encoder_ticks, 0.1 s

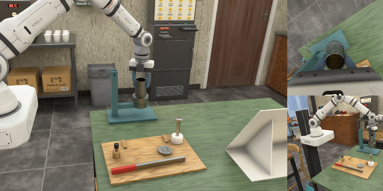R joints -25 50 81 0 49 140, 634 267 972, 0 0 -100, 91 -42 0, 55. Torso joints 613. Base. Camera 355 -923 1465, 22 88 -41, 97 -23 3
1764,2615,2975,2047,2604,3639,55,613,0,0,2048

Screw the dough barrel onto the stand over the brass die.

1765,2614,2976,2047,2605,3644,70,613,0,0,2048
